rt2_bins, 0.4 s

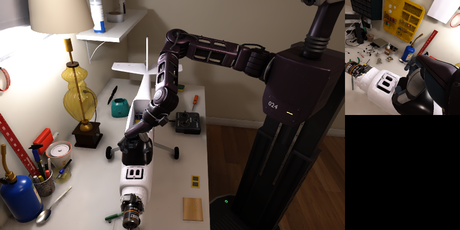R 583 -217 314, 20 28 -94, 80 -60 -1, 31, tips 13 10 91, 13 69 92, 5 37 62, -8 34 55, -18 33 50. Camera 842 249 842, -54 -61 -58, -77 63 5

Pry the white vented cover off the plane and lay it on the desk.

0 138 139 114 128 128 128 158 128 128 128 128 128 128 128 128 128 128 128 128 128 128 128
